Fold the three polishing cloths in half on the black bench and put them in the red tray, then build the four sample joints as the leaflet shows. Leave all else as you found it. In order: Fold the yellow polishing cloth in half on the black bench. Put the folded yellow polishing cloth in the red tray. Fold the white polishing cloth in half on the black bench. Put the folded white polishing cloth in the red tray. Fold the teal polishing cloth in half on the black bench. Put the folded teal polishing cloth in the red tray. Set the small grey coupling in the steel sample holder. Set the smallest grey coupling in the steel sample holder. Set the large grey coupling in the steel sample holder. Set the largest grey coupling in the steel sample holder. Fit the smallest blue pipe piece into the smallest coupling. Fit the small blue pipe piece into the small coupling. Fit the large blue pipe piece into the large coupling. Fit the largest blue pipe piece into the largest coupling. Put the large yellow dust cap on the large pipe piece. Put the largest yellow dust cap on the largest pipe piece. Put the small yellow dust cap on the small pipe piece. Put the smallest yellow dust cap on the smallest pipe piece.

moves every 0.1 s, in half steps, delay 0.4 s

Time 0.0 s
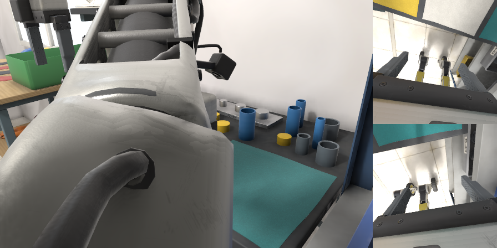C524 R489558321500600500576500435110e487524251 L431532388500600500576500435110e362478410

hold
B500500503
B500500512
B500500524
B500500536
R498500502 L498500502 B500500546
B500500556
L498500500 B500500564
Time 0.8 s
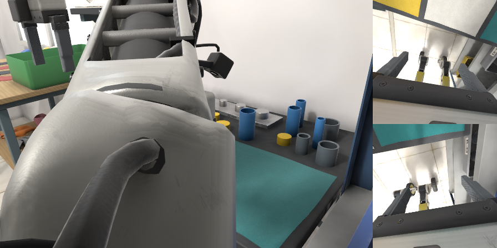C524 R488558323500600500577500436110e488524253 L429532389500600500577500436110e361478410

B500500570
R500500502 B500500575
B500500578
L498500500 B500500579
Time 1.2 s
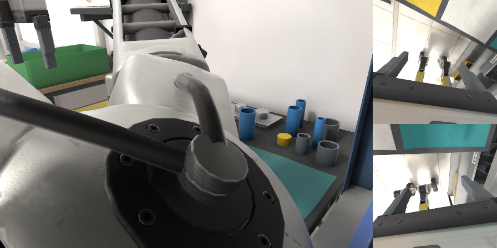C524 R483558340500600500586500448110e492524269 L414532397500600500586500448110e345478408

B500500577
L500500500 B500500574
B500500569
B500500562
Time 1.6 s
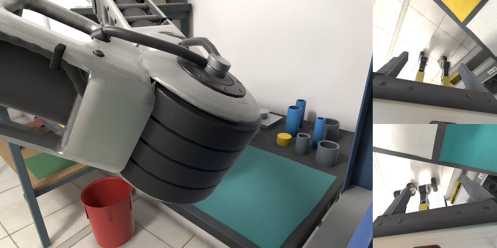C524 R469558364500600500595500469110e495524296 L390532403500600500595500469110e321478399

B500500554
B500500545
R502500498 L502500500 B500500534
B500500522
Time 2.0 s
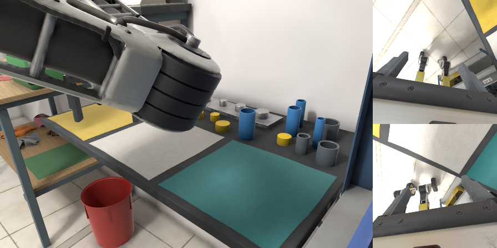C524 R452558383500600500600500490110e492524323 L366532404500600500600500490110e299478384

B500500510
R502500500 L502500500 B505500497
B515500484
B528499472
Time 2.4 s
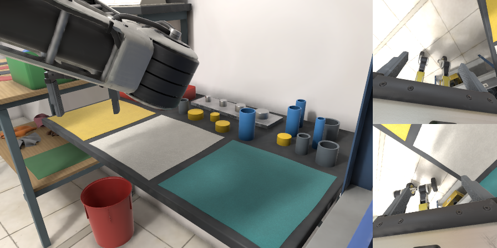C524 R441558392500600500600500503110e487524339 L352532402500600500600500503110e287478373

L503502506 B540499461
R502502502 B549498451
B557497443
R502500500 B562496438
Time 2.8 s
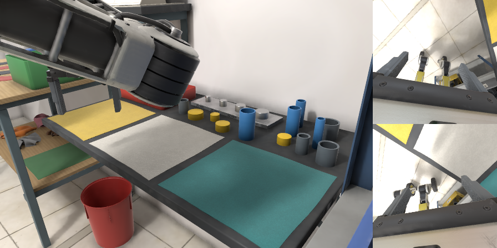C524 R443558394500600500600500501110e487524341 L355532406500600500600500501110e287478376

B565496436
B564496436
B561497438
B556497443
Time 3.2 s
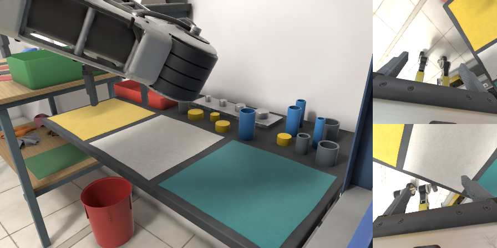C524 R458558405500600500599500485110e493524345 L373532430500600500599500485110e301478407

R500500498 B549498451
B539498461
B527499472
R498498498 B515499484
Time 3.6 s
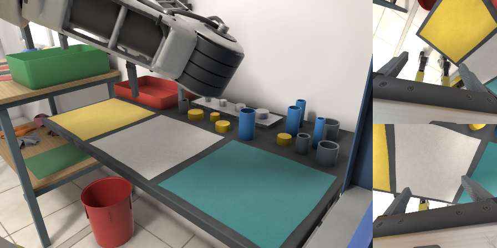C524 R481558415500600500594500465110e504524349 L404532458500600500594500465110e332478455

R498498500 L496498499
hold
hold
hold
